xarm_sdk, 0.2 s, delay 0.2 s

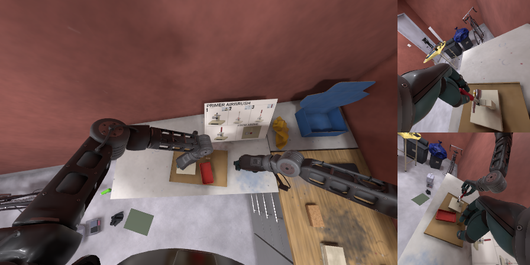R 330 -191 271, 0 1 -100, 12 99 1, 21, tips 15 29 124, 23 65 125, 6 65 125, -10 40 66. L 346 97 163, -2 0 -100, 57 -82 -1, 6, tips 15 -36 124, 25 -56 126, 6 -58 125, -10 -41 64. Base. Head 6 69. Camera 216 6 970, 36 4 -93, 11 -99 0
right.set_servo_cartesian([329.5, -191.2, 271.5, 179.6, -0.2, 173.3])
right.set_gripper_position(188)
right.move_thumb(15.0, 28.7, 124.1)
right.move_index(23.5, 64.8, 124.8)
right.move_middle(6.1, 64.9, 125.2)
right.move_ring(-10.4, 40.5, 65.9)
left.set_servo_cartesian([345.5, 96.8, 163.1, -179.4, 1.0, 34.9])
left.set_gripper_position(55)
left.move_thumb(15.0, -35.9, 124.3)
left.move_index(24.7, -56.5, 126.1)
left.move_middle(6.1, -57.7, 125.0)
left.move_ring(-9.8, -40.7, 63.6)
base.move(0.0, 0.0, 0.0)
head.move(6.1, 68.7)

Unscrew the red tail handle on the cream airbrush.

right.set_servo_cartesian([329.6, -190.9, 271.7, 179.6, -0.2, 173.3])
right.set_gripper_position(187)
right.move_thumb(14.6, 28.4, 123.9)
right.move_index(23.5, 64.9, 124.8)
right.move_middle(6.1, 65.1, 125.2)
right.move_ring(-10.4, 40.5, 66.0)
left.set_servo_cartesian([345.8, 97.0, 163.9, -179.0, 0.5, 86.5])
left.set_gripper_position(0)
left.move_thumb(16.0, -48.9, 120.3)
left.move_index(22.7, -48.3, 123.1)
left.move_middle(6.1, -52.5, 122.9)
left.move_ring(-9.8, -40.7, 59.0)
base.move(0.0, 0.2, 0.0)
